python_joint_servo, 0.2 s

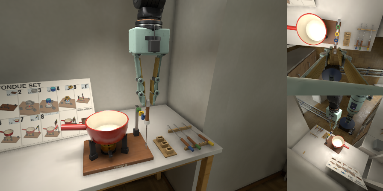R joints 0 51 74 0 58 3, 958 0 992, -5 0 -100, -5 -100 1, 26. Torso joints 161. Camera 462 223 1200, 87 -36 -34, -37 -93 3
arm.servo_j([-0.002, 0.890, 1.292, -0.006, 1.007, 0.056])
arm.gripper.move(0.026)
torso.move(0.161)

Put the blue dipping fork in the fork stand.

arm.servo_j([-0.001, 0.863, 1.289, -0.005, 1.024, 0.055])
